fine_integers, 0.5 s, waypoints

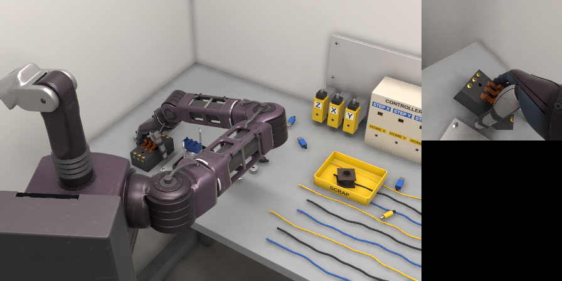R 499 -24 30, 0 0 -100, 52 86 0, 78, tips 13 -6 104, 18 85 106, 3 84 106, -11 85 103, -23 84 88. Base. Camera -685 -349 1042, 77 11 -63, 10 -99 -4
49855,-2424,2955,-8452,-30240,64,7768,1307,-568,10445,1767,8471,10551,316,8449,10556,-1090,8526,10256,-2306,8422,8779,0,0,0

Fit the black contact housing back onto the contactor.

49866,-2429,2974,-8456,-30238,67,5931,1262,459,10456,1760,7563,10556,321,7584,10554,-1085,7806,10253,-2299,7603,9179,-45,-2,-4
